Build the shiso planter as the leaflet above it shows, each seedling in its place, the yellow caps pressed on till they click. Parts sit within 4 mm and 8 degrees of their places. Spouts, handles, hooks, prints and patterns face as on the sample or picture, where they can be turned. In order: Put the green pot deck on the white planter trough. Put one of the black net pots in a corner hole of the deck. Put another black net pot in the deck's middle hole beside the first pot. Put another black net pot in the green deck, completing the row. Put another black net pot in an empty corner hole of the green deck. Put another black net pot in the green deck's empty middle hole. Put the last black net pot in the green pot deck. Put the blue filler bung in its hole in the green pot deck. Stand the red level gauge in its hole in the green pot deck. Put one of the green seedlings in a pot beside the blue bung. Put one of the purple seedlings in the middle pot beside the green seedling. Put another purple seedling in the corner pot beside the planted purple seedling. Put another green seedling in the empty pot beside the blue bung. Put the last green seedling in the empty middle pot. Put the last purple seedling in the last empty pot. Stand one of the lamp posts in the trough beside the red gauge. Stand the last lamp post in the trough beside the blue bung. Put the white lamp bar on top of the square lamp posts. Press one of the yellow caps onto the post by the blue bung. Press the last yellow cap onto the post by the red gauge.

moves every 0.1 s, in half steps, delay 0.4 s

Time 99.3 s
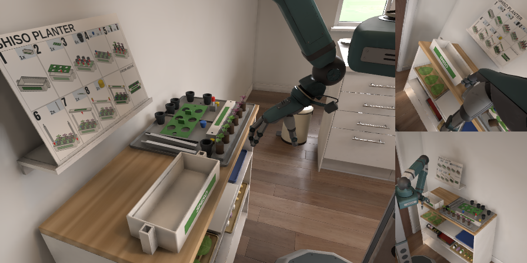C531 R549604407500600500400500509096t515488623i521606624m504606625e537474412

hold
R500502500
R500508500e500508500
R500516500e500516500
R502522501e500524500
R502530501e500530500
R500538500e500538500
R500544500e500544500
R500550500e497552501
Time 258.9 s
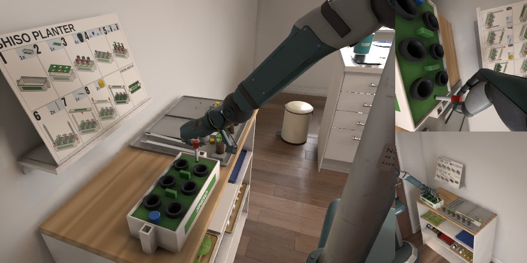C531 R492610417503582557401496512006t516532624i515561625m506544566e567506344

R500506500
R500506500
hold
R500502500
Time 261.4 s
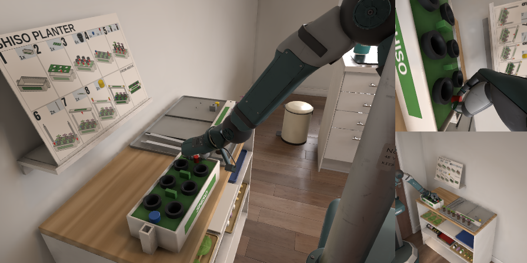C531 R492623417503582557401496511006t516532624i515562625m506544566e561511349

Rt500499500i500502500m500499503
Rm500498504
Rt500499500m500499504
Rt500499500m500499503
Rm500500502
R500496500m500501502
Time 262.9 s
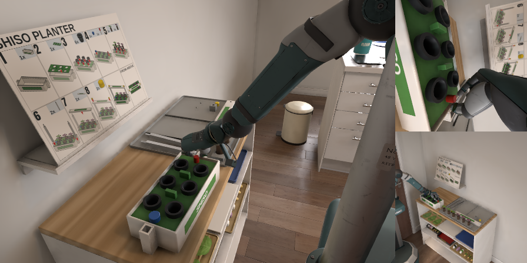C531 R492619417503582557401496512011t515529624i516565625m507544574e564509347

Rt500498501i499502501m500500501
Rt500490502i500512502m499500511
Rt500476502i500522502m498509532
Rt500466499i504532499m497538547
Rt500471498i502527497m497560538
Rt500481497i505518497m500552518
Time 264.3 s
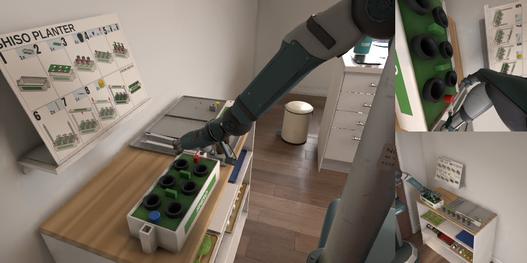C531 R492618417503582557401496512096t515488623i521605624m504606625e564509347

R503494467481514510500i500489500m500488500
R503492461477518511500t500501498i500489500m500488500
R503490456474520512500t500508499i500495500m500495500
R504492453474520514500t500511500i500496500m500495500
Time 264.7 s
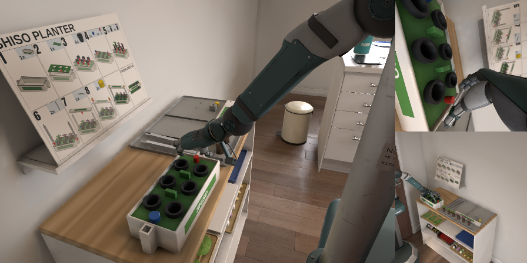C531 R492617415503584554401494515072t515504627i521590626m504592625e565508345

R504490453474520514500t500501500i500499500m500499500
R501490454474520512500t500502500i500495500m500496500
R503492456475520510500t500504500i500499500m500498500
R504494459477520511500t500505500m500499500
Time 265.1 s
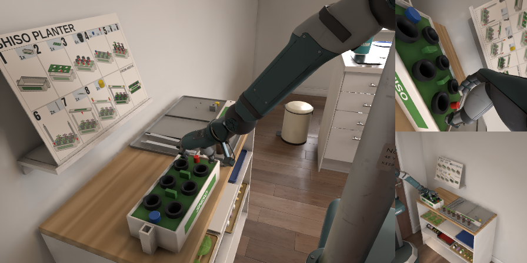C531 R493616405501593538405489530055t515509624i521579625m504580625e567504341

R503494463480518510500t500501500
R501494468483514507500t500503500i500497500m500499500
R500496475485512505500t500502500i501500500m499500500
R501496479490510505500
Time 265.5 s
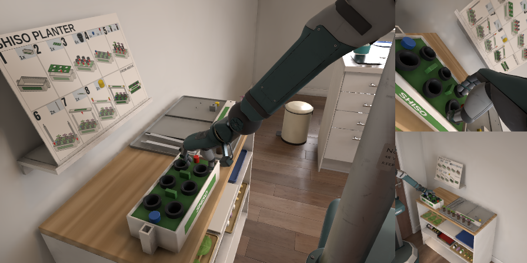C531 R494615396498598522411488544049t515512624i521576626m504577625e570502337

R501496485492506504500i500502500m500501500
R501498490
R500500494498502499500
hold
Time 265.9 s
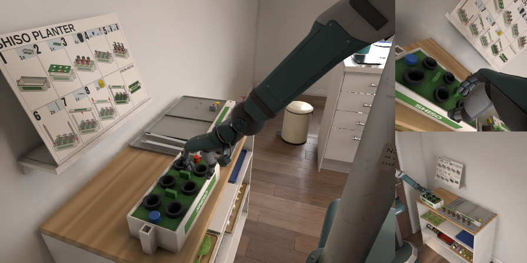C531 R495614388494599508418490557044t515516625i521575626m504576625e572500334

hold
R500500500500500500500
B503500501
B510500504
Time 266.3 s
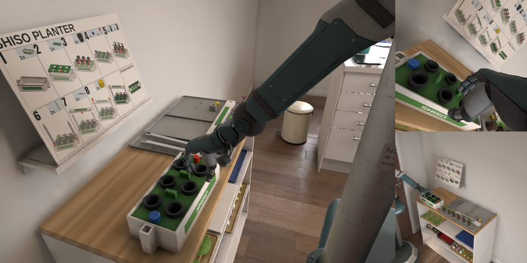C531 R495613386493600506420491559045t515517625i521577626m504577625e573500333

B520500508
B530500513
B539501516
B547501520
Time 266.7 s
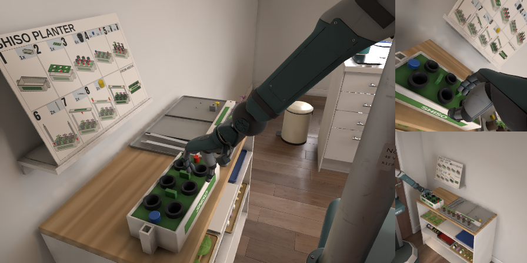C531 R495613387493600506419491559045t515517625i521577626m504577625e573500335

B554501521
B560501523
R500500500 B564502526
B566502528
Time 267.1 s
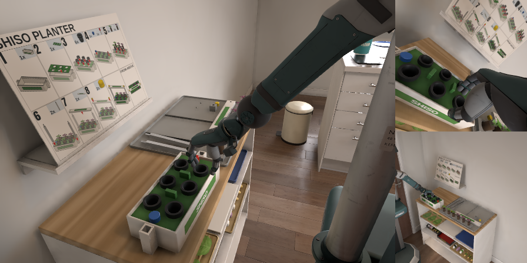C531 R499613396493600505417491555045t515517625i521577626m504577625e580500348

B568502527
B568502526
B567502526
B563501525
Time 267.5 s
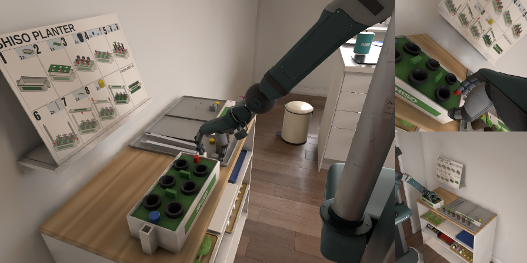C531 R504613410493600504413491549045t515517625i521577626m504577625e587500364

B558501523
B552501522
B546501519
B537501515
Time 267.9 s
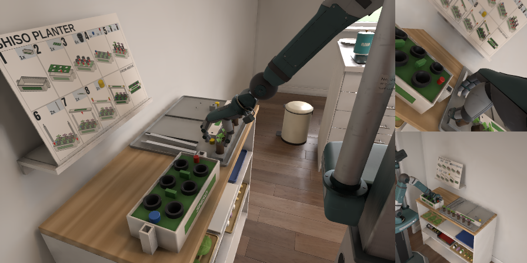C531 R510613431492600504409491541045t515517625i521577626m504577625e597500395

B528501511
B518500507
B508500502
hold
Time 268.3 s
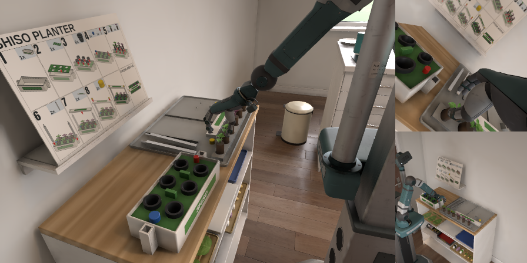C531 R512613442492600503407491536045t515517625i521577626m504577625e601500409

hold
hold
R501500503
hold
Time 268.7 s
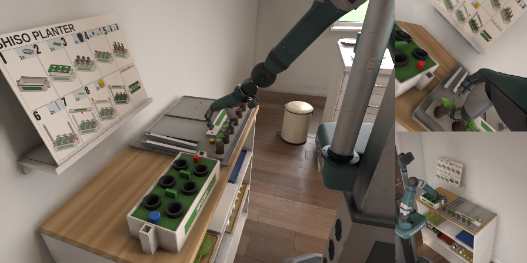C531 R513613447492600503406491534045t515517625i521577626m504577625e603500417

hold
R501506503
R502514505500502500500
R502514505
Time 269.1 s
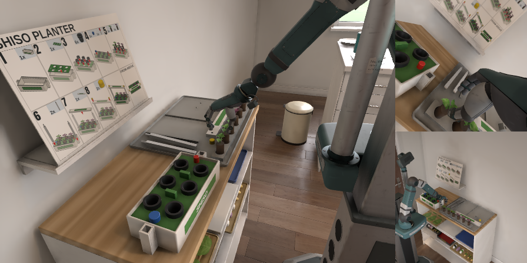C531 R513613446492600503406491534045t515517625i521577626m504577625e603500417

R503510503
R504506501
hold
hold
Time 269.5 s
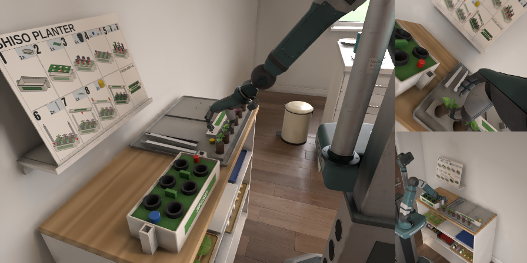C531 R513615447492600503407491535045t515517625i521577626m504577625e602500418

hold
R501508503
R503520503
R501538503
R502548501
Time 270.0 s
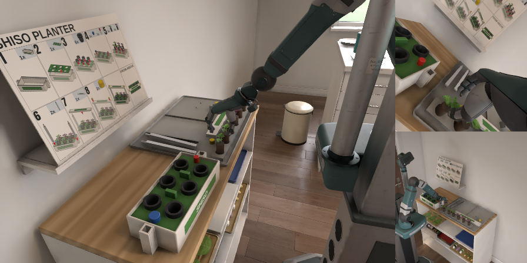C531 R514616447492600503407491535045t515517625i521577626m504577625e601501418

R502546501
R500536500t500505500i500495500m500495500
R500524500
R500514500t500505500i500495500m500495500
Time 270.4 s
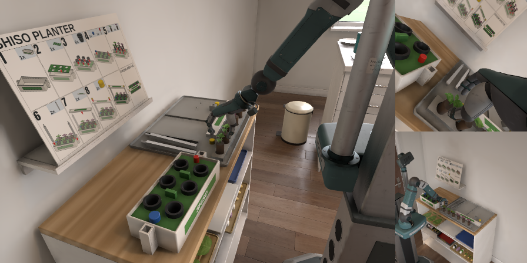C531 R514622448492600504407491535045t515517625i521577626m504577625e596503420

R500506500t500501500i500499500m500499500
Rt500505499i500496499m500498499
Rt500501500i500498500m500499500
Rt500504499i500497499m500498499
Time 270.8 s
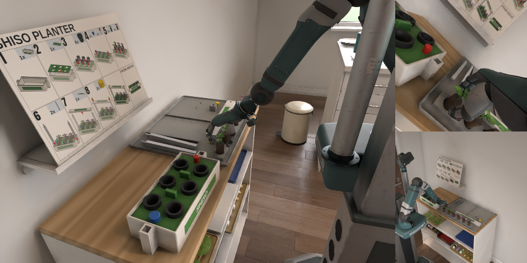C531 R514629448492600503407491535038t515520625i521573626m504574625e592506421

Rt500503500i500496500m500496500
Rt500504500m500496500
Rm500496501
Rt500498500i500502500m500496500
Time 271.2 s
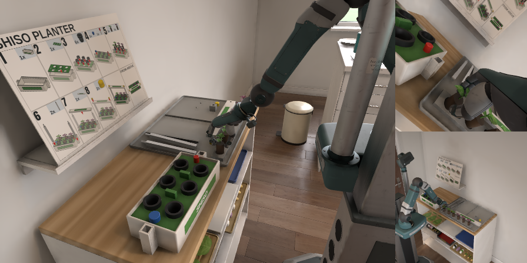C531 R514630448492600504407491535032t516524624i521569625m504571625e592506422

Rm500495500
Rm500495500
Rm500495500
Rt500503500i500499500m500500499
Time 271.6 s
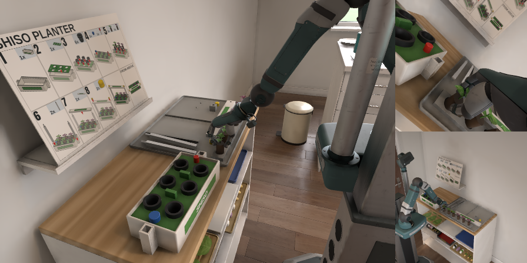C531 R514630448492600504407491535026t516526624i521567625m504567625e592506422

Rt500505499i500498499m500501499
Ri500498500
Rm500499500
hold
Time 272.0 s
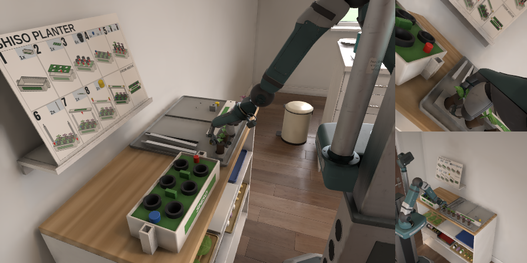C531 R514630448492600504407491535027t515523624i521569625m504562626e592506422

Ri500499500m500497499
Rt499502500
hold
R500490500
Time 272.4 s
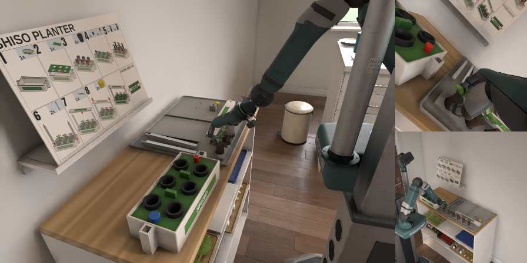C531 R514630448492600504407491535024t516526624i521567625m504564625e592506422

R500478500i500499500
R496460501
R486446504
R464436506
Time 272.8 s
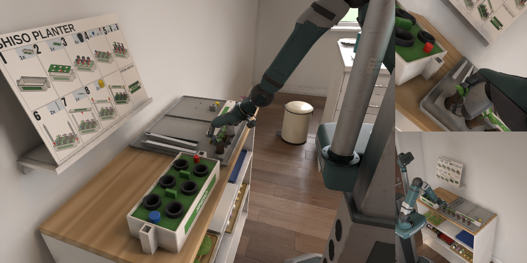C531 R514630448492600504407491535024t515526624i521567625m504563625e592506422

R441434511500498500500
R430444511
R430454511500498500500
R439462510500498500500t500503500m500498500
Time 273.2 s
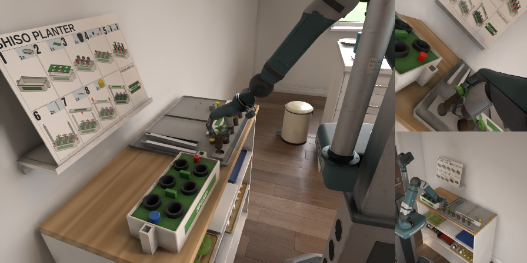C531 R512620448492600503407491535024t515526624i521566625m504563625e596503420

R448470509i500499500
R457476508501498503500
R466482505t500504499i500498499m500496499
R478488503i500497499
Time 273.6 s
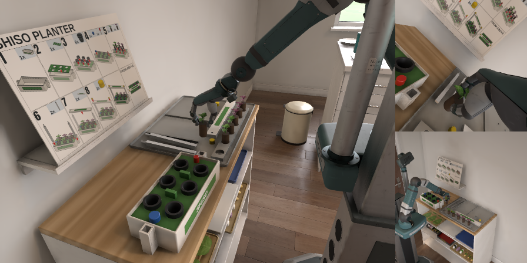C531 R495608450493600503406492533023t515526624i521566625m504563625e594504420

R489494502500500500500t500505499
R496498501i500499500
R498498499
hold
